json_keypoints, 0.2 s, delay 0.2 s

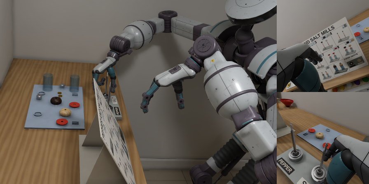R 647 -301 68, -7 36 -93, 98 21 0, 44, tips 20 13 153, 21 100 155, 9 54 92. L 563 211 251, 0 0 -100, -100 0 0, 119, tips 22 14 152, 30 -130 154, 6 -130 154. Base. Camera 1065 1231 809, -33 -85 -42, -94 30 13
{"right": {"points": [655.7, -344.3, 179.4, 615.5, -307.3, 67.9, 677.9, -294.2, 68.0], "thumb": [20.4, 12.8, 153.1], "index": [21.1, 99.6, 154.7], "middle": [8.8, 54.2, 92.4]}, "left": {"points": [563.1, 210.5, 371.5, 493.6, 210.6, 251.5, 632.6, 210.5, 251.5], "thumb": [21.5, 13.6, 151.9], "index": [29.9, -129.6, 153.6], "middle": [5.8, -130.1, 154.5]}, "base": [0.0, 0.0, 0.000]}

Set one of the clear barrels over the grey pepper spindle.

{"right": {"points": [692.2, -397.9, 232.4, 656.0, -363.7, 119.1, 715.3, -353.4, 119.2], "thumb": [21.0, 16.4, 153.1], "middle": [8.8, 54.2, 92.6]}, "left": {"points": [562.9, 210.7, 371.5, 493.3, 210.7, 251.6, 632.3, 210.7, 251.5]}, "base": [0.1, 0.1, 0.000]}
